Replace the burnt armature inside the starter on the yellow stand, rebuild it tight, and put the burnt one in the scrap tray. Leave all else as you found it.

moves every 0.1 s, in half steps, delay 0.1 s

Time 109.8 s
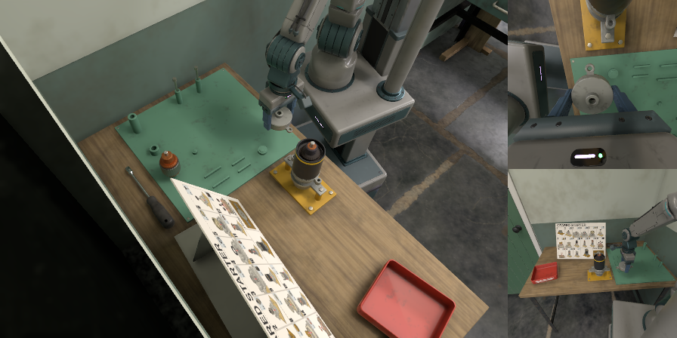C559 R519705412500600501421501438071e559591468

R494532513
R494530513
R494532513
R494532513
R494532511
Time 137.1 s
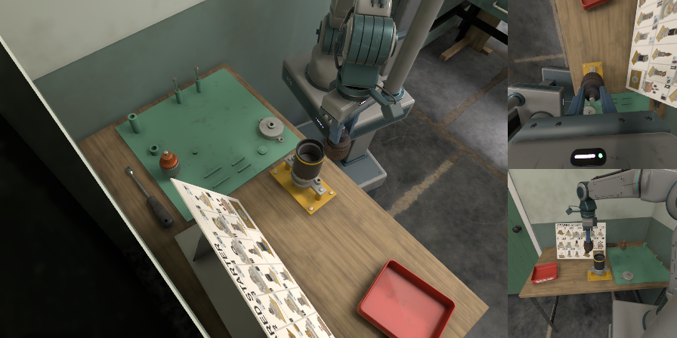C559 R547657361503600495419499441027e561594452

R554530413487508494500
R554532413487508492500
R552532412487508492500
R552532412487508492500
R552532412485508492500
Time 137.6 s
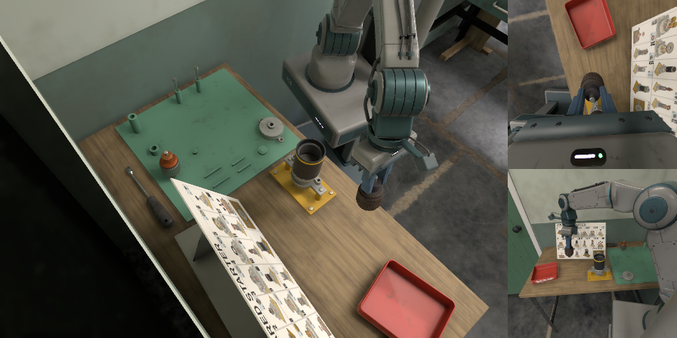C559 R562666337509598484415499447027e563600436

R552530412485508492500
R550530412484508490500
R552532412484508490500
R550532412487510492500
R552530412487508494500
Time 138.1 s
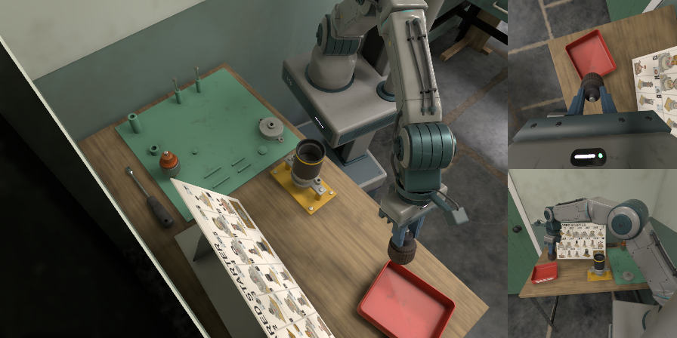C559 R577677312515594471411499454027e567611419

R550530412487506494500
R548528414489506494500
R540524427491506495500
R532518443492504497500
R517506465493502497500
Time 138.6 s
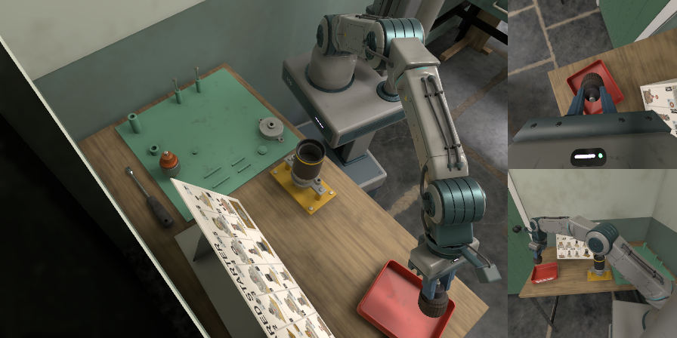C559 R590686290517591462409500459027e573629402

R508498483
R501494494
R502494498
hold
R500496500
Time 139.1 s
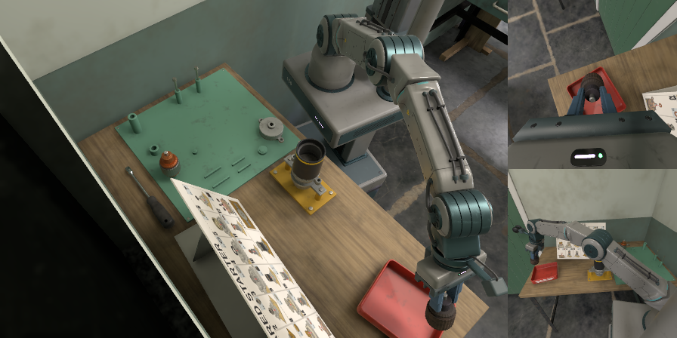C559 R592687286518590461409500460027e574636397

R500494500
hold
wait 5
R498492502498500498500
hold
hold
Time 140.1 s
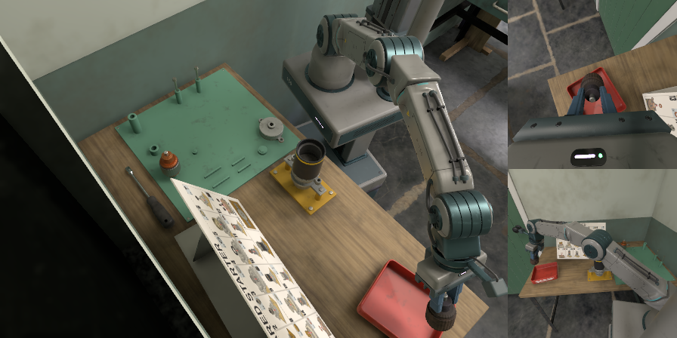C559 R592687286518590460409501460027e574636397

R500494502498500500500
R500498502
R499516496
R501536490
R500556486500502500500
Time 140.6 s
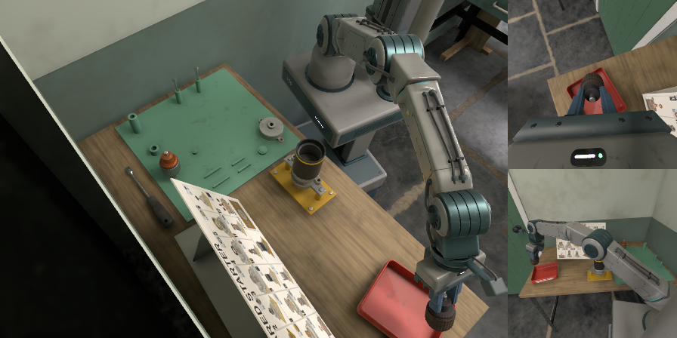C559 R592689286518590460409500460027e574636397

R501562490
R499560496
R497552507
R491536522
R485520537
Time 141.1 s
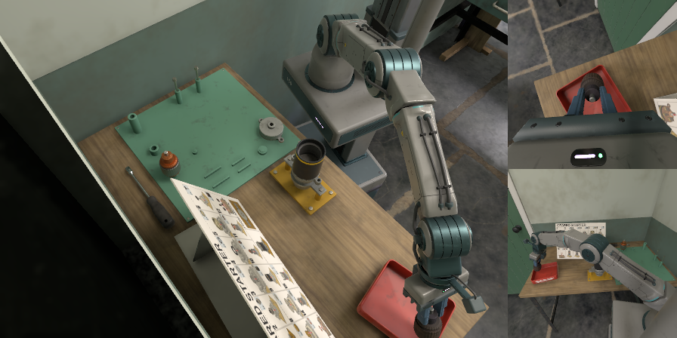C559 R592706283517590460408500460027e574641394

R482512543
R482514541
R483524539
R487528534502500502504
R488530530
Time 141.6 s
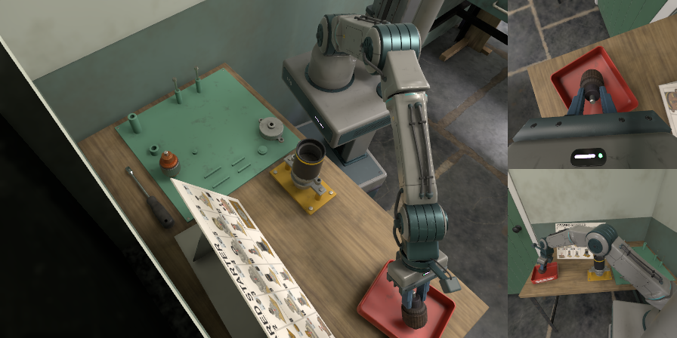C559 R587712293518589459408500460028e571631401

R489526524
R491522520
R494524515
R496524511
R497522508
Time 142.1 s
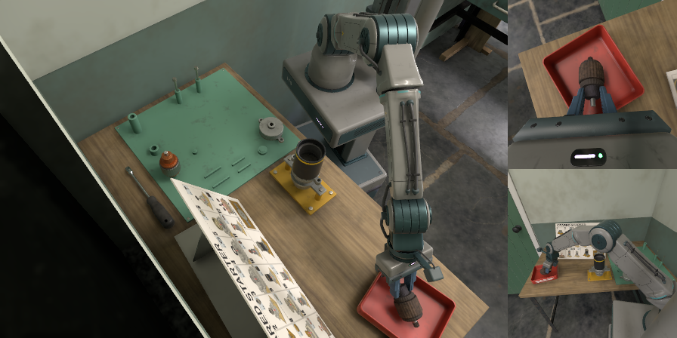C559 R585719299517590460408500460027e569628403

R497514505
hold
hold
R500500500500500500517
hold
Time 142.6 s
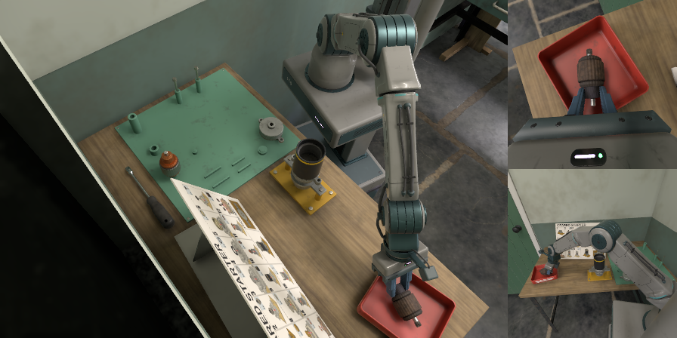C559 R584722301517590460408500460027e569628402

hold
hold
R498496502
R496480511
R493458519
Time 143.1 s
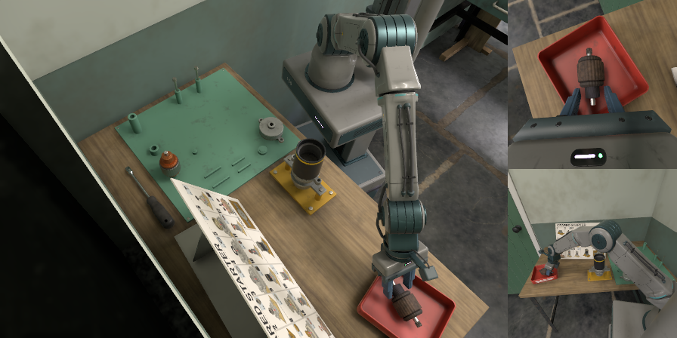C559 R584722301517590460408500460044e569628402

R489444522
R489438522
R489426522502498502500
R489414520505498503500
R490404516509496505500
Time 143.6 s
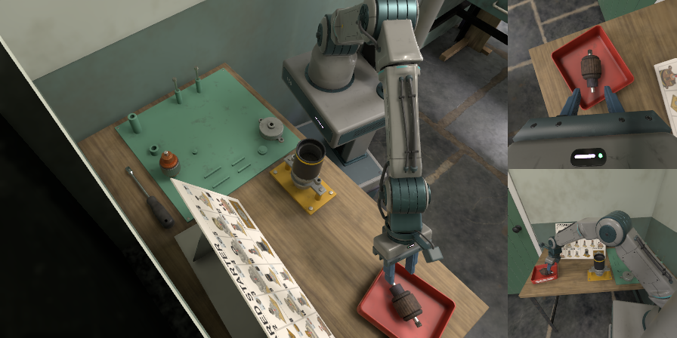C559 R582706306517590460408500460044e568619411

R490398516511494504500
R487396520511494504500
R480400529511492506500
R470412547513490508500
R459426563516490510500
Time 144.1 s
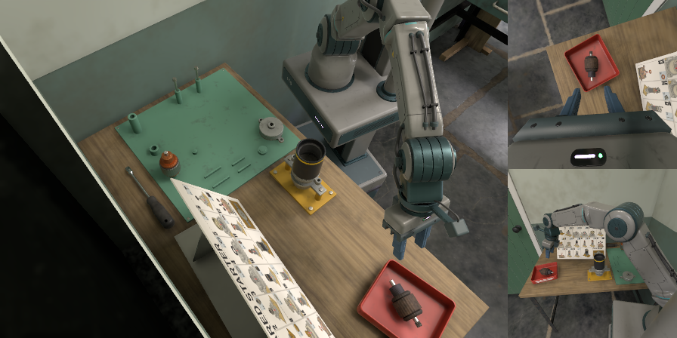C559 R578679312515594469411499455044e568612417

R449448578516490510500
R442470587516490510500
R439488592516492510500
R437498594515492508500
R437504594515492506500
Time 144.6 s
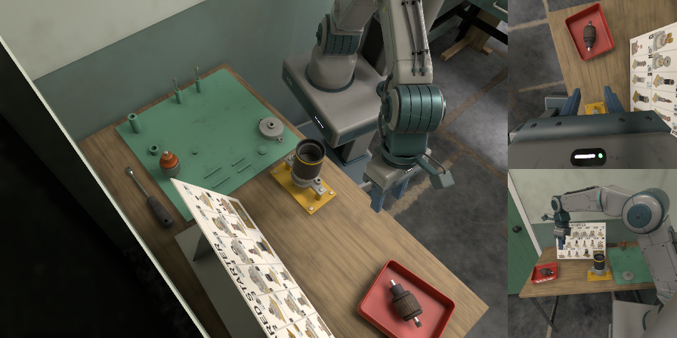C559 R564666333508598483415498447044e565603431

R437504594513492506500
R435504592511492508500
R432506589511492508500
R425506582511494506500
R418508575511496504500
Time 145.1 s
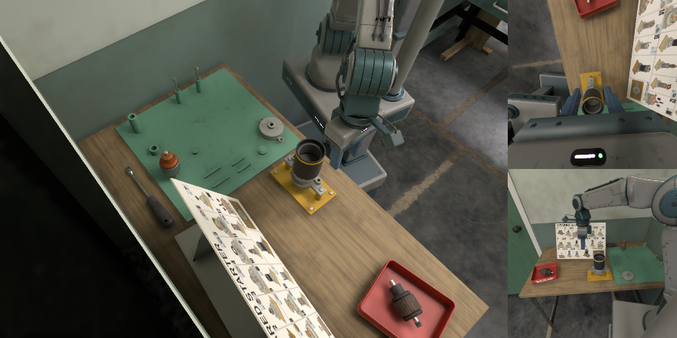C559 R547667358503600494420499441044e562596447

R413510565507496503500
R407510554504498501500
R401510543
R398514533
R396516523
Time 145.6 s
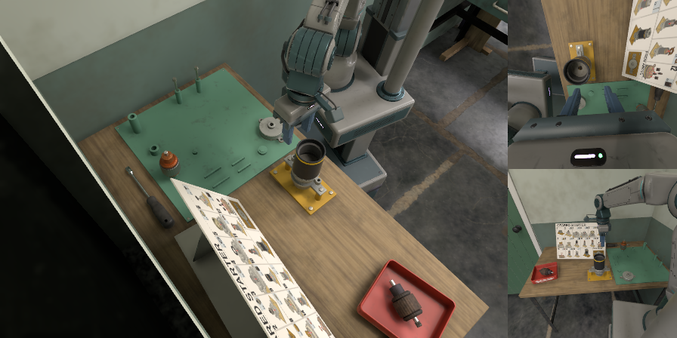C559 R522670374501600500421500438044e558594453

R395514515500500502500
R394516509
R392516508
R392516508
R394516507500500500497
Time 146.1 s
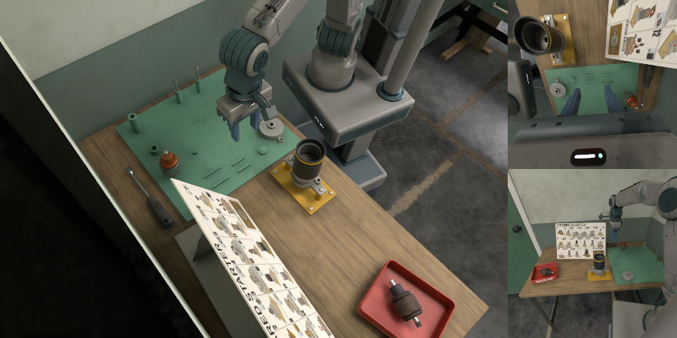C559 R493674379500600500421500438044e548598446

R394516509
R394516509
R394516507
R396518507
R408524507
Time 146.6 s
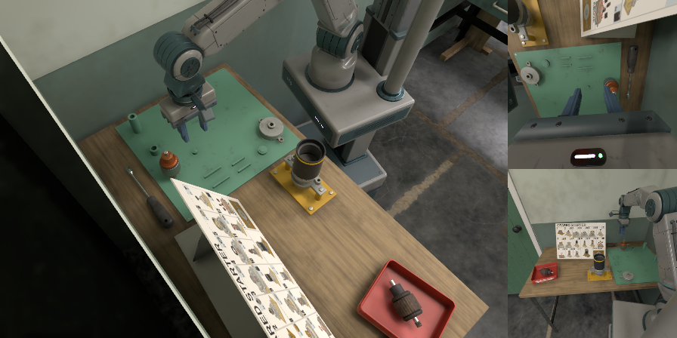C559 R464678381501600500421501438041e531608436

R424532507
R450544503
R472554502
R488544500
R496530501
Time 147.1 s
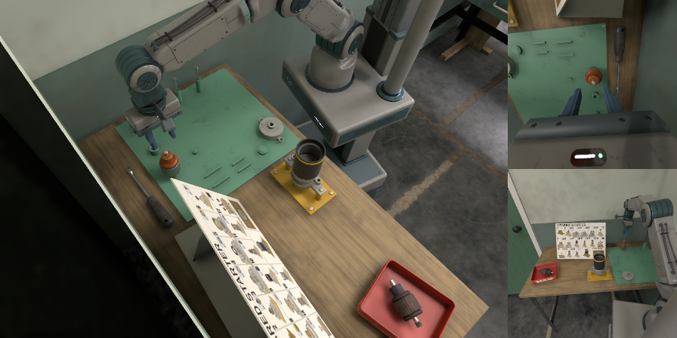C559 R446689382501600500421501438041e519618431

R500518500
R502514500
R500510500
hold
R500500500
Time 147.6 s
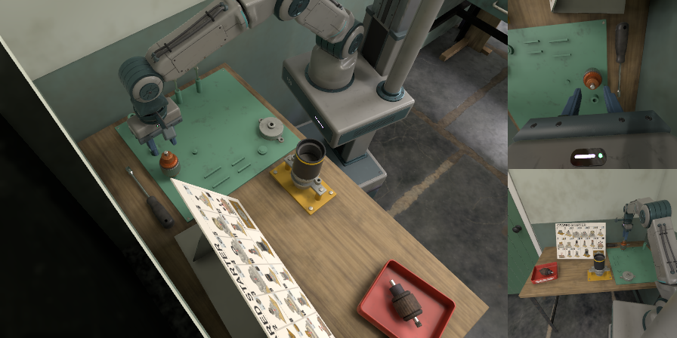C559 R446694382500600500421500438041e518619430

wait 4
R500502500
hold
hold
hold
R500516500
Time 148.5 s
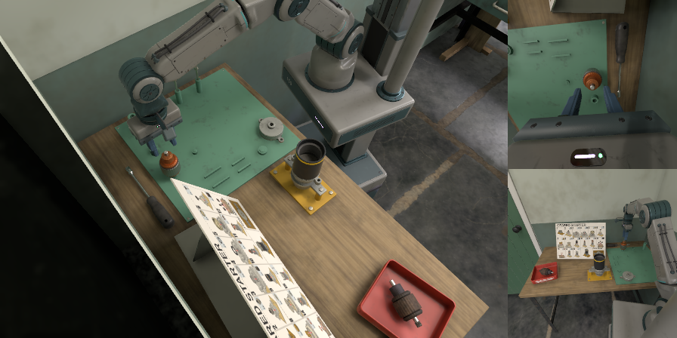C559 R446695382500600500421500438041e518619430

R500534498
R502542498
R502540500
R500532502
R500524500
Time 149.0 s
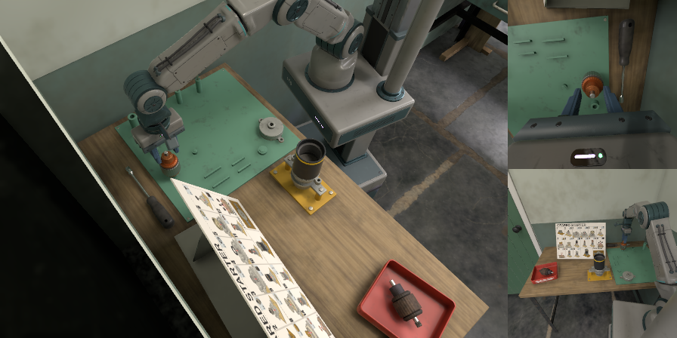C559 R446704382500600500421500438041e517621429

R500512500
hold
hold
R500498500500500500460
hold
hold
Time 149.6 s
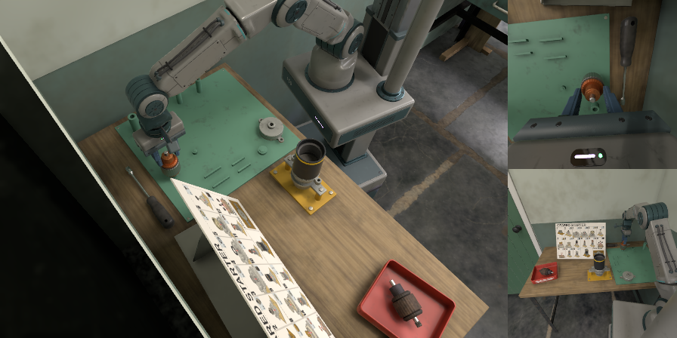C559 R446706382500600500421500438027e516621429

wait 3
R500486500
R500472500
R500454502
R500438502
R502422500
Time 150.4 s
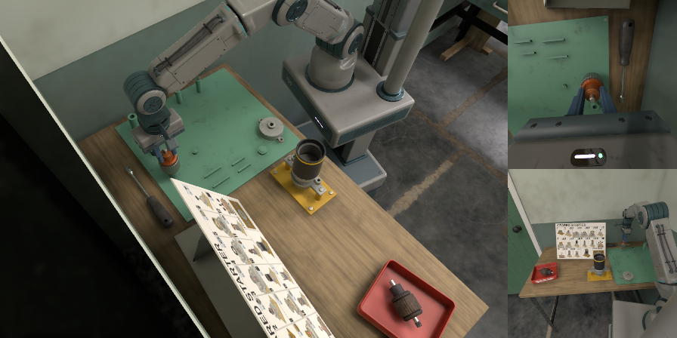C559 R446702382500600500421501438027e517620429

R508414501
R534420499
R562430495
R584438494
R592444495
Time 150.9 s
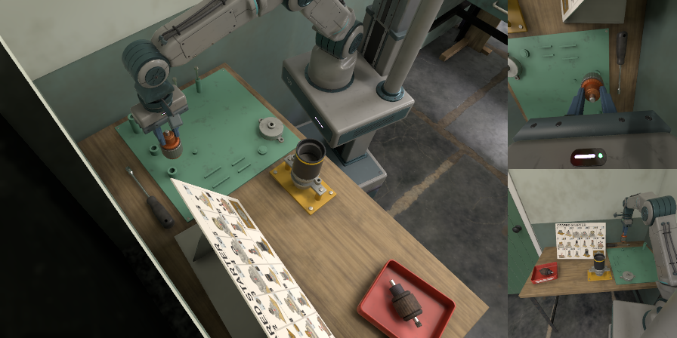C559 R453682381500600500421500438027e524613433

R594446494
R596446494
R596446494
R596446494
R596450494
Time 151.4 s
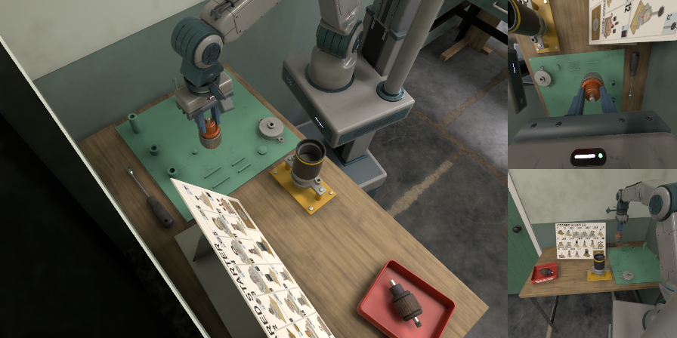C559 R479668380500600500421500438027e541601442

R598454494
R602462493
R604470493
R606480493
R606488493
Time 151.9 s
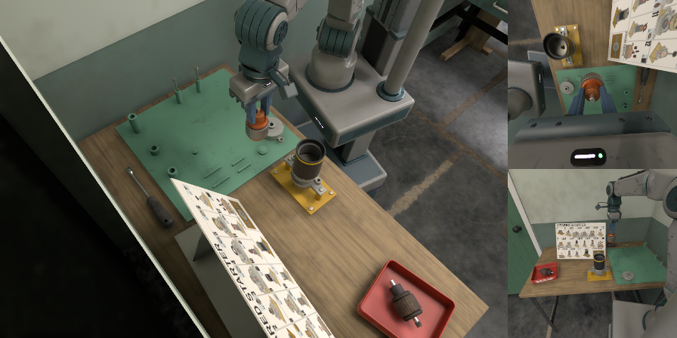C559 R506658378500600500421500438027e554595452

R604492493
R596494494
R574502497
R550512497
R524518499
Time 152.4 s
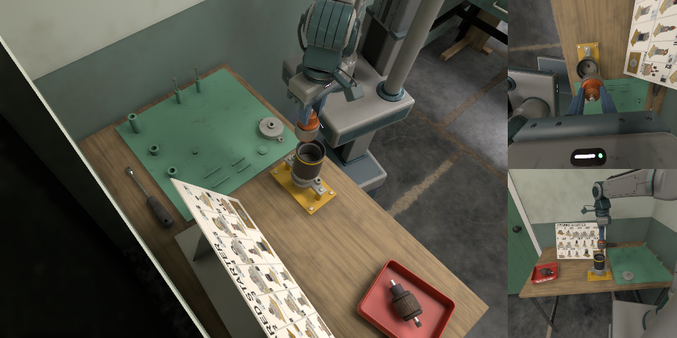C559 R532658376500600500421500438027e561593459

R510518501
R504514501
R502508500
R500504500
hold
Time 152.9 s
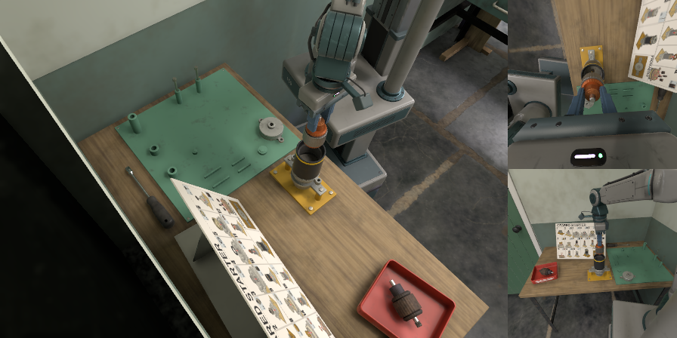C559 R536663375500600500421500438027e561592459

R500498502
hold
hold
hold
R500508500
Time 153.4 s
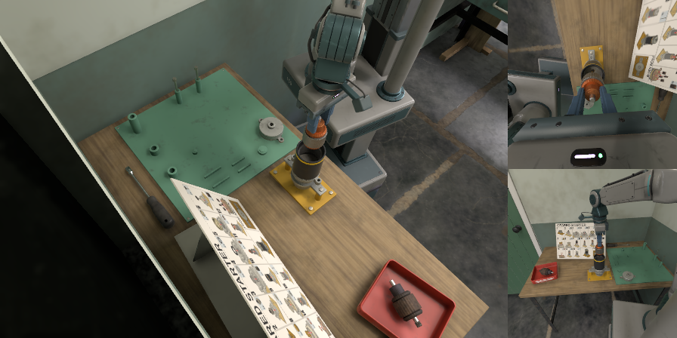C559 R536664375500600500421500438027e561592459

R500524500
R500536500
R500538500
R500540500
R500538502
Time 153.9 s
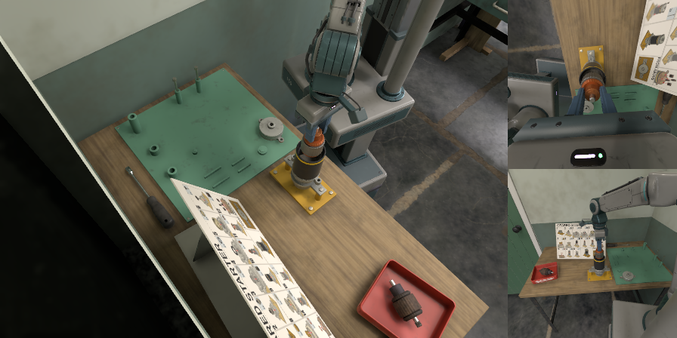C559 R536673375500600500421500438027e561593458

R500532502
R500524502
R500520502
R500516500
R500514500
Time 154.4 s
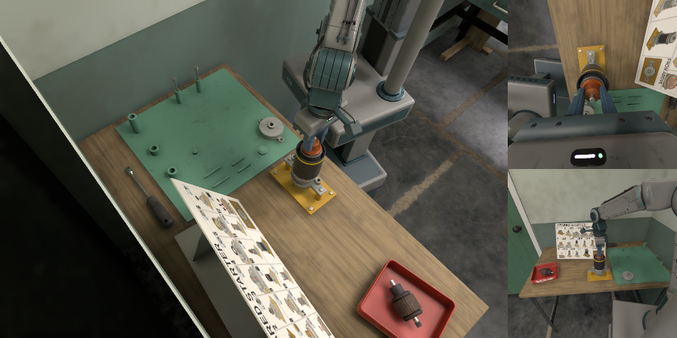C559 R536682375500600500421500438027e560593455

R500516502
R500516502
R500512502
R500506500
hold
